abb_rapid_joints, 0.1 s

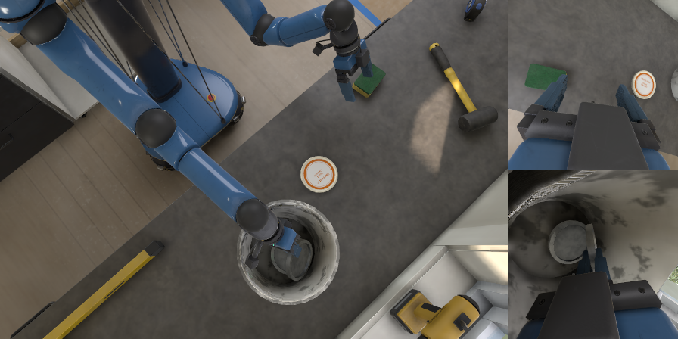R joints -7 70 30 4 -63 -110, 880 -108 1017, 59 14 -80, 71 39 59, 11. L joints 16 37 108 10 -107 6, 660 344 1055, 61 1 -79, 21 -96 16, 94. Torso joints 599. Camera 806 -176 2014, -16 13 -98, 66 75 -1
T_ROB_R: MoveAbsJ [-6.6,70.3,29.8,4.3,-63.1,-110.1], vmax, fine, tool0;
T_ROB_R: g_MoveTo 10.7;
T_ROB_L: MoveAbsJ [15.9,36.6,107.9,9.6,-107.4,5.5], vmax, fine, tool0;
T_ROB_L: g_MoveTo 94.0;
Set_torso [599.0];

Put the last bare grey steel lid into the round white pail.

T_ROB_R: MoveAbsJ [-6.6,70.2,30.1,4.3,-63.2,-110.0], vmax, fine, tool0;
T_ROB_R: g_MoveTo 39.7;
